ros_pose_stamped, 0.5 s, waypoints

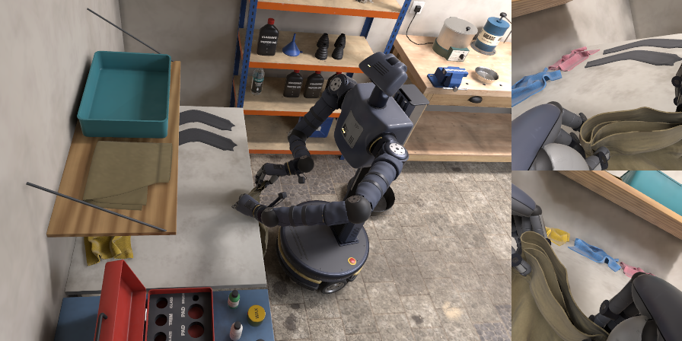R 512 41 867, 52 6 -85, 82 -33 47, 0, tips 16 35 125, 22 50 126, 3 47 126, -12 47 122, -27 49 109. L 595 142 871, -13 -42 -90, -62 74 -26, 0, tips 24 -55 118, 21 -71 125, 5 -40 122, -12 -55 122, -27 -87 110. Base. Camera 1019 1090 2204, -28 -62 -73, -95 28 13
right_pose: {position: {x: 0.5118, y: 0.0412, z: 0.8671}, orientation: {x: 0.780, y: 0.564, z: 0.235, w: 0.134}}
right_gripper: {position: 0.0000}
right_thumb: {thumb_x: 0.0164, thumb_y: 0.0351, thumb_z: 0.1253}
right_index: {index_x: 0.0223, index_y: 0.0502, index_z: 0.1256}
right_middle: {middle_x: 0.0029, middle_y: 0.0474, middle_z: 0.1261}
right_ring: {ring_x: -0.0122, ring_y: 0.0466, ring_z: 0.1218}
right_little: {little_x: -0.0271, little_y: 0.0486, little_z: 0.1092}
left_pose: {position: {x: 0.5952, y: 0.1415, z: 0.8711}, orientation: {x: 0.309, y: -0.923, z: 0.185, w: 0.135}}
left_gripper: {position: 0.0000}
left_thumb: {thumb_x: 0.0236, thumb_y: -0.0551, thumb_z: 0.1181}
left_index: {index_x: 0.0205, index_y: -0.0711, index_z: 0.1247}
left_middle: {middle_x: 0.0047, middle_y: -0.0404, middle_z: 0.1217}
left_ring: {ring_x: -0.0123, ring_y: -0.0549, ring_z: 0.1217}
left_little: {little_x: -0.0275, little_y: -0.0871, little_z: 0.1099}
base: {forward: 0.0000, left: 0.0000, turn_left: 0.000}

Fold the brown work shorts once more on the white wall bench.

right_pose: {position: {x: 0.5115, y: 0.0414, z: 0.8679}, orientation: {x: 0.780, y: 0.565, z: 0.234, w: 0.133}}
right_thumb: {thumb_x: 0.0165, thumb_y: 0.0551, thumb_z: 0.1183}
right_index: {index_x: 0.0197, index_y: 0.0378, index_z: 0.1208}
right_middle: {middle_x: 0.0042, middle_y: 0.0419, middle_z: 0.1234}
right_ring: {ring_x: -0.0121, ring_y: 0.0475, ring_z: 0.1215}
right_little: {little_x: -0.0271, little_y: 0.0486, little_z: 0.1093}
left_pose: {position: {x: 0.5957, y: 0.1415, z: 0.8730}, orientation: {x: 0.309, y: -0.923, z: 0.185, w: 0.134}}
left_thumb: {thumb_x: 0.0194, thumb_y: -0.0700, thumb_z: 0.1089}
left_index: {index_x: 0.0207, index_y: -0.0586, index_z: 0.1214}
left_middle: {middle_x: 0.0053, middle_y: -0.0365, middle_z: 0.1194}
left_ring: {ring_x: -0.0125, ring_y: -0.0555, ring_z: 0.1216}
left_little: {little_x: -0.0278, little_y: -0.0879, little_z: 0.1099}
base: {forward: 0.0991, left: 0.0000, turn_left: 0.001}
